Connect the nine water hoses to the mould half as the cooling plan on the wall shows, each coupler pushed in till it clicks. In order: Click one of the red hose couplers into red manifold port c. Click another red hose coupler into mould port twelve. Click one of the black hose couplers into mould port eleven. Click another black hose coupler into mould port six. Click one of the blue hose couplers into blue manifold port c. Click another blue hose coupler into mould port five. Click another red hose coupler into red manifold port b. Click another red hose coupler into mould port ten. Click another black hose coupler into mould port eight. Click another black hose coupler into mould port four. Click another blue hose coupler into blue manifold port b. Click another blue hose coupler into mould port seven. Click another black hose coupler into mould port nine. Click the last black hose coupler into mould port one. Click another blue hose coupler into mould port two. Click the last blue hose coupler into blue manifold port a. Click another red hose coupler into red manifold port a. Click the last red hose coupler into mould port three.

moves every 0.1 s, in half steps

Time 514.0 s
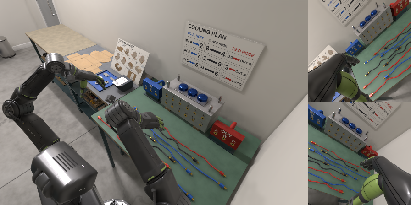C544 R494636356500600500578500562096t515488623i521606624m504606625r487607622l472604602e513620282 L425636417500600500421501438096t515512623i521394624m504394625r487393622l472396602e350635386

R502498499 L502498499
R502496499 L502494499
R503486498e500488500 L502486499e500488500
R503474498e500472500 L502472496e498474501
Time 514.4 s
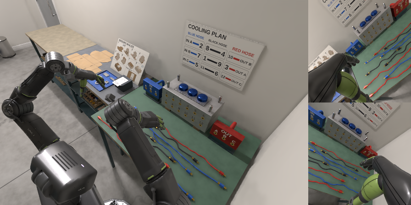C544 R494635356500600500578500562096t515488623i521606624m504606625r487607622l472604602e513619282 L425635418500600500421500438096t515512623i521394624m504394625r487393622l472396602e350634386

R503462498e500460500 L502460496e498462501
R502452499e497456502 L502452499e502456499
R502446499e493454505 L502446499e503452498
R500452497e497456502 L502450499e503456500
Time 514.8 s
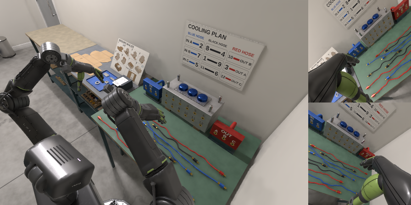C544 R494624356500600500578500562096t515488623i521606624m504606625r487607622l472604602e512610282 L425623417500600500421500438096t515512623i521394624m504394625r487393622l472396602e350624386

R500456497e498458501 L502456499e501458502
R502458499e498458501 L502458499e498460501
R502458499e498458501 L503456498e500460500
R502458499e498460501 L502456496e500460500
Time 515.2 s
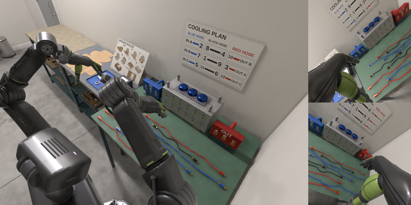C544 R494616356500600500578500562096t515488623i521606624m504606625r487607622l472604602e512601282 L425615417500600500421501438096t515512623i521394624m504394625r487393622l472396602e350615386

R500460497e501460502 L500460497e498462501
R500458497e501458502 L502458499e498460501
R502456496e500456500 L502456499e500458503
R503454498e498456501 L500454497e500458500
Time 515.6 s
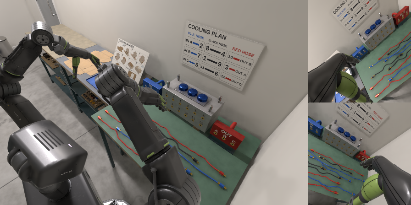C544 R494606356500600500578500562096t515488623i521606624m504606625r487607622l472604602e512592282 L425605418500600500421500438096t515512623i521394624m504394625r487393622l472396602e350606386

R502456499e498458501 L500456497e500460500
R500460497e500460503 L500458497e498462501
R500466497e503462500 L500464497e497464502
R500474497e504466499 L500474497e493472505
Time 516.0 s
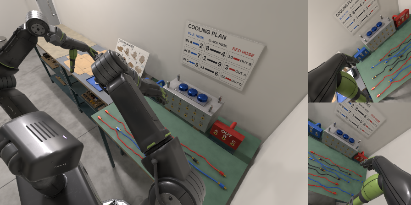C544 R494599356500600500578500562096t515488623i521606624m504606625r487607622l472604602e513583282 L425598418500600500421500438096t515512623i521394624m504394625r487393622l472396602e350597386

L502486496
hold
L500498497
hold
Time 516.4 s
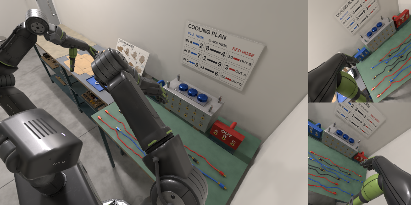C544 R494597356500600500578500562096t515488623i521606624m504606625r487607622l472604602e513581282 L425597418500600500421500438096t515512623i521394624m504394625r487393622l472396602e350596386

hold
hold
B503503498
B510510495
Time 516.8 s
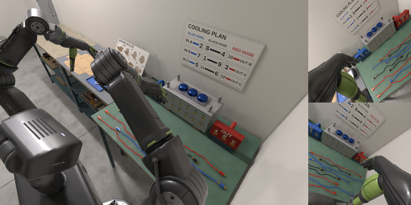C544 R494597356500600500579500562096t515488623i521606624m504606625r487607622l472604602e513581282 L425596418500600501421501438096t515512623i521394624m504394625r487393622l472396602e350595387

B519518490
B527526486
B534533482
B539538479
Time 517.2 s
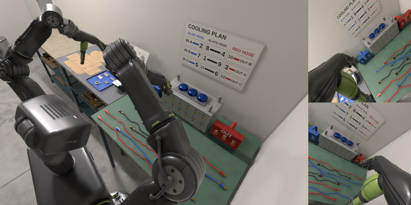C544 R499597367500600500581500559096t515488623i521606624m504606625r487607622l472604602e515581294 L432596432500600501419501441096t515512623i521394624m504394625r487393622l472396602e356595405

B544542476
B547545475
B548546474
B547545475
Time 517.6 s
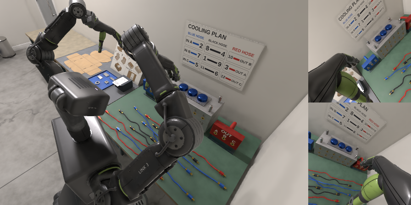C544 R509597393500600500586500552096t515488623i521606624m504606625r487607622l472604602e518581314 L448597463501600500414501448096t515512623i521394624m504394625r487393622l472396602e368596437

R504498495 B545543476
B542540478
B537536480
B530530483
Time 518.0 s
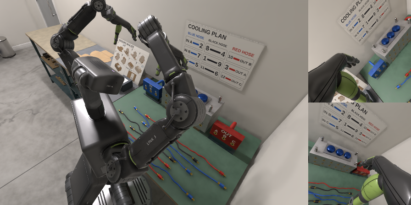C544 R519597410500600499588500547096t515488623i521606624m504606625r487607622l472604602e523581332 L462597483500600500412500453096t515512623i521394624m504394625r487393622l472396602e382595465

B522522487
B514514492
B506506497
hold
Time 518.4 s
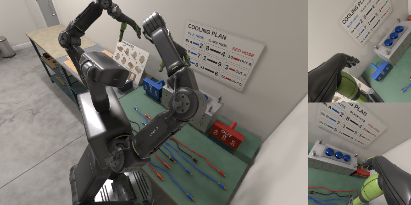C544 R522597416500600499590500544096t515488623i521606624m504606625r487607622l472604602e525581339 L467597491500600500410500456096t515512623i521394624m504394625r487393622l472396602e387595475

hold
hold
hold
hold
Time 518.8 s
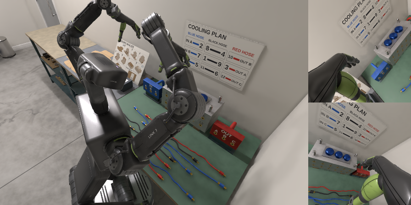C544 R522597416500600500590500544096t515488623i521606624m504606625r487607622l472604602e525581340 L467596490500600500410500456096t515512623i521394624m504394625r487393622l472396602e387595475

hold
hold
hold
hold
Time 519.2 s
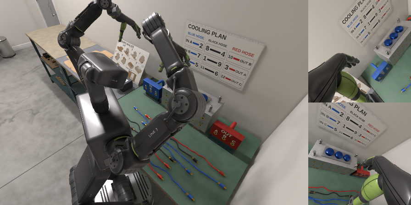C544 R522597416500600500590500544096t515488623i521606624m504606625r487607622l472604602e525581340 L467596491500600500410500456096t515512623i521394624m504394625r487393622l472396602e387595476

hold
R504500499501504502500
R517508500502512506500
R535518498504524512500
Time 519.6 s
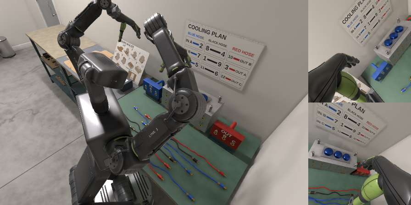C544 R524599416497600501592503539096t515488623i521606624m504606625r487607622l472604602e526581340 L467596491500600500410501456096t515512623i521394624m504394625r487393622l472396602e387595476

R556528493508536519500
R575538489509550523500
R595552485510564528500e530526494
R607566479509576530500e533532491
